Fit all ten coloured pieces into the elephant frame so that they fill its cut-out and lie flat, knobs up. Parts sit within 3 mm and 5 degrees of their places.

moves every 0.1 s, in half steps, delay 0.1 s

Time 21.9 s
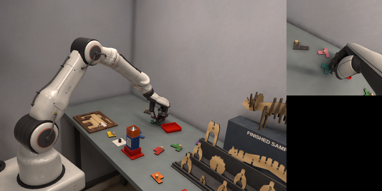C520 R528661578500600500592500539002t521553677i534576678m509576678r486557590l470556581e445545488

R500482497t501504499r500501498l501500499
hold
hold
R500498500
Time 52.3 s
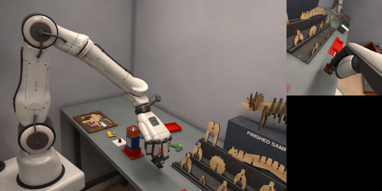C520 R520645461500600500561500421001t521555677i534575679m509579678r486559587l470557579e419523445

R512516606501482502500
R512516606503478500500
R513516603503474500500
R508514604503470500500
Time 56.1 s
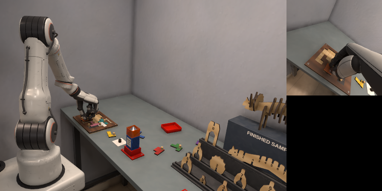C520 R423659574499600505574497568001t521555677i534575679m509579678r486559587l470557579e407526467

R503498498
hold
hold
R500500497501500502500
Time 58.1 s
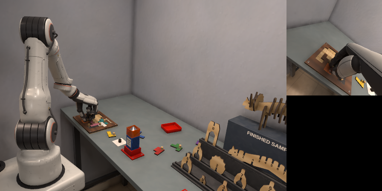C520 R423661573502600505573495568002t522554677i534576679m509580678r486559587l470557579e407527469

R500490497t500497500i500503500m500503500
R500482497t500494500i500507500m500506500r500500501l500500501
R502474499t500490500i500516501m500510500r500500503l500500502
R502470496t500493500i500511500m500506500r500498504
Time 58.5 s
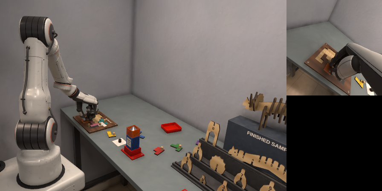C520 R423660573502600505573495568008t522552677i534578679m509582678r486559587l470557579e407527467

R510466490498504501500i500505499r500499504l500500502
R523466480498510501500l500500502
R548480461498518501500r500500502
R570498440497524502500l501499502
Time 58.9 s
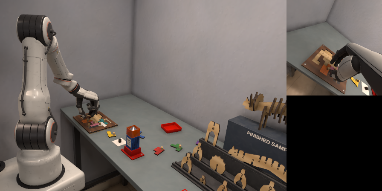C520 R426653571502600505575496566025t522544677i534590678m509590678r486557592l469557582e408525462

R581506431497528502500
R584508432497528500500
R582508433497528500500
R579508433497530500500
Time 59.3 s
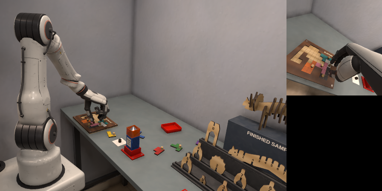C520 R439653560501600503585498552025t522544677i534590678m509590678r486557593l470556584e410524455

R581510431497530500500
R576512435497526500500
R566512445497524500500
R553516455496520498500
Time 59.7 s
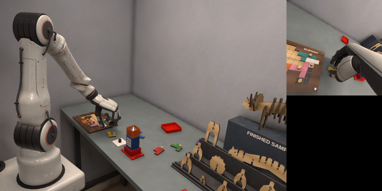C520 R458655544500600502595500531025t522544677i534590678m509590678r486557593l470556584e412523452

R532518473496512498500
R516520488
R503512498
hold
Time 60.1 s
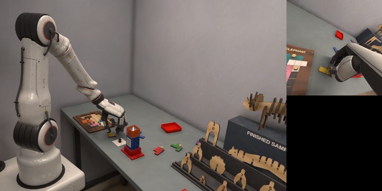C520 R466659538499600500598501522025t522544677i534590678m509590678r486557593l470556584e413523454

hold
hold
R502506499
R502512499t500503500i500497500m500496500
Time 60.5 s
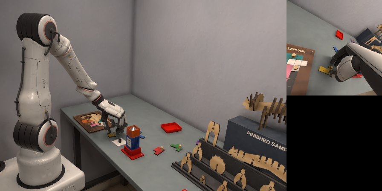C520 R466660538500600500598500522025t522544677i534590678m509590678r486557593l470556584e413524454

Rt500505500i500495500m500494500
R499502498t500505500m500494500
Rt500505500i500495500m500494500
Rt500505500i500495500m500494500
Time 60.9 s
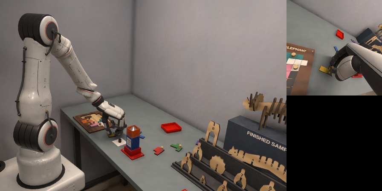C520 R466662538500600500598500522016t522548677i534585678m509584678r486557593l470556584e414524456

Rt500505500i500495500m500494500
Rt500505500i500495500m500494500
Rt499505500i500495500m500495500
Rt499501499i499499499m500498499
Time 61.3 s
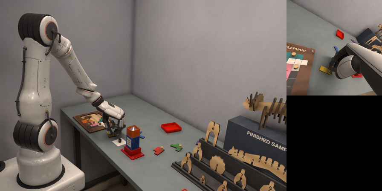C520 R466662538500600500598500522005t522553677i534580678m509578679r486557593l470556584e414524456

Rt500504498i499499499m500498498r500500499l500500499
R502498499r499501497l500500497
R502490499t501505499i500497500r500500496
R500480497r500501496l501501497
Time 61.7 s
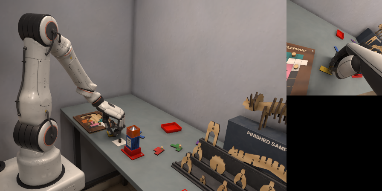C520 R466662538500600500598500522002t521554676i534579678m509575678r486557592l470556583e414524456

R500472497
R499472498
R500484500
R500494500
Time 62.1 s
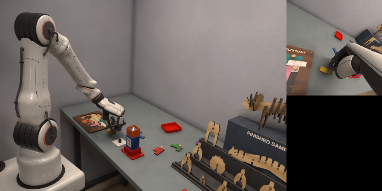C520 R466657537500600500598500522001t522555677i534579679m509575678r486558589l470557580e412523452

hold
hold
R495488504500504497500
R487480512500510497500
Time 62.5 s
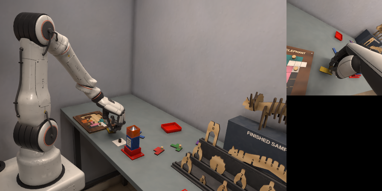C520 R466656538500600500598500521001t522555677i534579679m509575678r486558588l470557580e412523452

R470482527499520498500
R456490541499532498500
R447494550500538500500
R446498551500538500500
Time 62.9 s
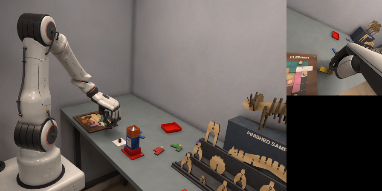C520 R459652545503600500600497503001t522555677i534579679m509575678r486558588l470557580e412524457

R446498551500538500500
R445500549500538500500
R443500551500538500500
R445500549501538502500
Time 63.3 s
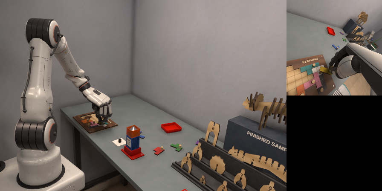C520 R447652556504600499597496474001t522555677i534579679m509575678r486558588l470557580e410528473

R446500551503538500500
R446500551503538500500
R447502550501538502500
R447502550501538502500
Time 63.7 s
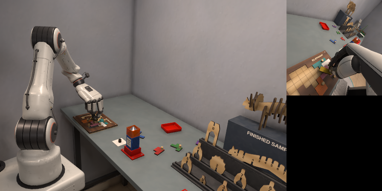C520 R435652567505600499585495448001t522555677i534579679m509575678r486558588l470557580e407536489

R447502550503538500500
R445502549503538500500
R445504549503538500500
R449506549503538500500
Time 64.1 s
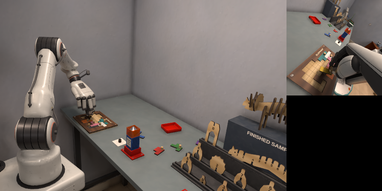C520 R425652576506600499569495428001t522555677i534579679m509575678r486558588l470557580e403548503

R456510541503532500500
R464514532503526500500
R480522517503514500500
R495526506
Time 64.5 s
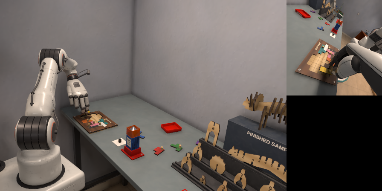C520 R415655586507600498550495413001t522555677i534579679m509575678r486558588l470557580e401562514

R502518499
hold
hold
hold
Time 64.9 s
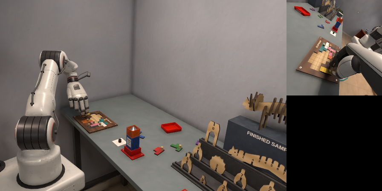C520 R414659587507600499548496412001t522555677i534579679m509575678r486558588l470557580e401565516

R500500497
R498502497502502499500
R498504497
R500504497
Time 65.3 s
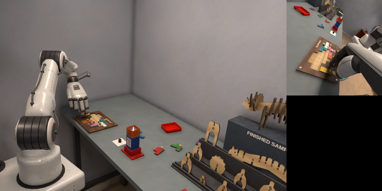C520 R414659587507600500547496412001t522555677i534579679m509575678r486558588l470557580e400564516

R502504496
R500502497
hold
hold
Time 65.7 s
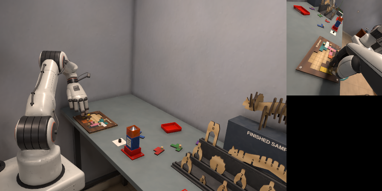C520 R414660587507600500547496412001t522555677i534579679m509575678r486558588l470557580e400565516

R500498497
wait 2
R499502496497500500500
R498504497496500498500t501502499m500499500r500500499l500500499
Rt500501500i500499500l500500499
Rt500499500i500501500m500501500r500500501l500500501
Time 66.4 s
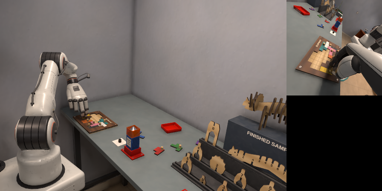C520 R414661587508600498547494412001t522555676i534579679m509575678r486558588l470557579e400566517

Ri500501500m500502500r500500501l500500501
R500498497t500498500i500502500m500503500
R500490497t500497500i500503500m500503500
R500480497t500494500i500506500m500508500
R500472497t500490500i499509499m500512500r500500503l500500502
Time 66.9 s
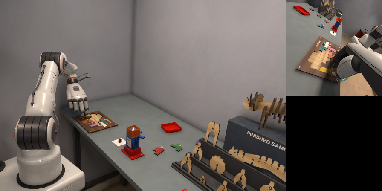C520 R414661586508600498547494412006t522552677i535581679m509578678r486558589l469557580e400566517

R506474495500502500500t500493500i499507499
R529482486500508500500r499500503l500500502
R558490477501512502500i500501500r499499502l500499502
R580492467501514502500r500499502
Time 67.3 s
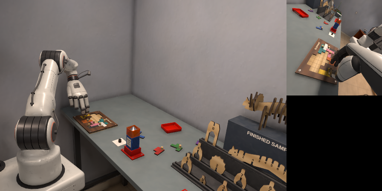C520 R416656585508600498545494411025t522544677i534590678m509589678r486558592l469557582e402564515

R594494462501516502500i500499500l501499501
R600494460501514502500l501500501
R600494460500512500500l501500501
R600494460500504500500
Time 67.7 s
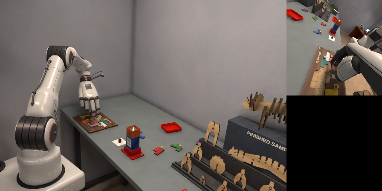C520 R436655578506600498536496407025t522544677i534589678m509590678r486557594l470556584e412557511

R600498460500496500500
R600496460500486500500
R600496460498478501500
R601494459498472501500
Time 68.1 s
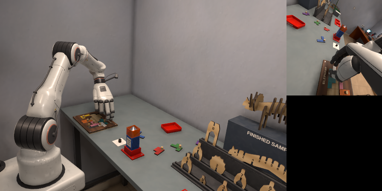C520 R457655570505600499538497407025t522544677i534589678m509590678r486557594l470556585e420552506

R601494459499470498500
R600492460499472498500
R598492461499476498500
R600492460499480498500
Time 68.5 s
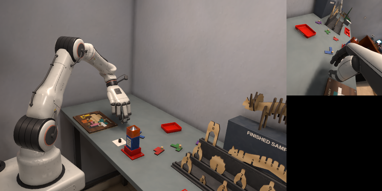C520 R479654562503600499556497417025t522544677i534589678m509590678r486557594l470556585e427546498

R601492459499482498500
R601492459500484500500
R598492461502486499500
R598492461500488497500
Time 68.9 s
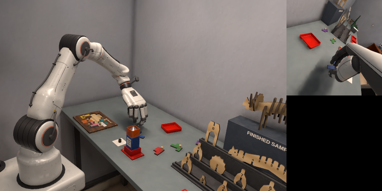C520 R498653555502600498566497425025t522544677i534589678m509590678r486557594l470556585e434543492

R601494461499490498500
R601496461499492498500
R601496461500494497500
R600496463500496497500
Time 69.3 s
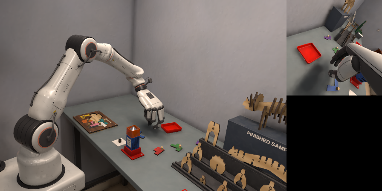C520 R522652546501600499572498431025t522544677i534589678m509590678r486557594l470556585e441544488

R600496463
R601500461
R601500464502502499500
R602502463502506499500
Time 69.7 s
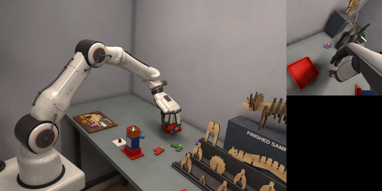C520 R544652538501600499573499432025t522544677i534589678m509590678r486557594l470556585e451548487

R600506463500508497500
R600510463500508497500
R598512467500510497500
R586516471500510497500
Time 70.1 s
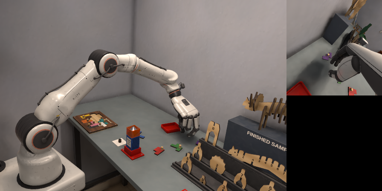C520 R563653531500600499570499429025t522544677i534589678m509590678r486557594l470556585e463558487

R569522475500508497500
R550524483500506497500
R530522490502504499500
R512514496
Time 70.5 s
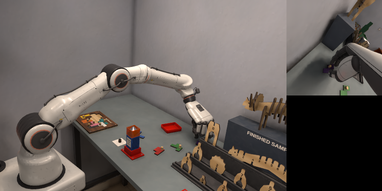C520 R581658524500600499565500424025t522544677i534589678m509590678r486557594l470556585e474572487

R503504498499502498500
hold
hold
hold
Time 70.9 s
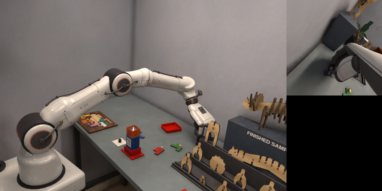C520 R583660524500600499564499423025t522544677i534589678m509590678r486557594l470556585e475576488

hold
R496498501
hold
hold
hold
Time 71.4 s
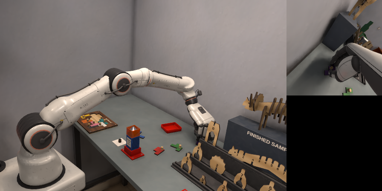C520 R583660524500600499564499423025t522544677i534589678m509590678r486557594l470556585e475575488

R497504500
R497510500502500499500t500503500i500498500m500497500
Rt500505500i500495500m500495500
R498500497t500505500
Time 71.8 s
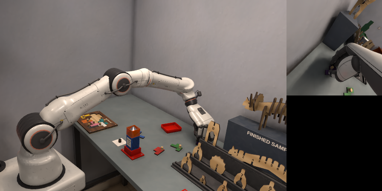C520 R583662524500600499564499423022t522545677i534588678m509588678r486557594l470556585e475575488

Rt500505500i500495500m500495500
Rt499505500i500495500m500495500
Rt499504500i500495500m500495500
Rt500505500i500495500m500495500
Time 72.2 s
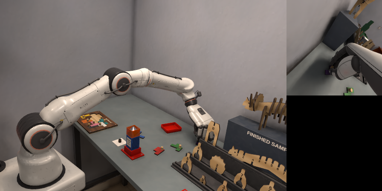C520 R583662524500600500564499423009t521552677i534581678m509581678r486557594l470556585e475575488

Rt500505500i500495500m500495500
Rt500502500i500494500m500495500
Rt500503499i499499499m500499499
Rt500504498r500501497l500500498
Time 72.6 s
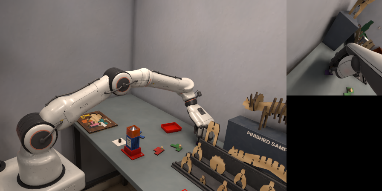C520 R583662524501600500564499423002t521553677i534576679m509577679r486557594l470556585e475575488

R497490500r500500496l500500496
R497478500i500499500r500500496
R499470498t500502499i500498499r500501497l501501497
R499472498
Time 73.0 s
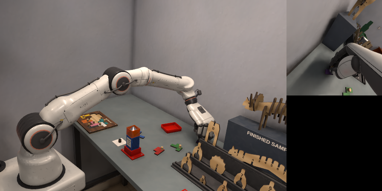C520 R583660524501600500564499423002t521555676i534579678m509578678r486557590l470556581e475574488

R499484498
hold
hold
hold
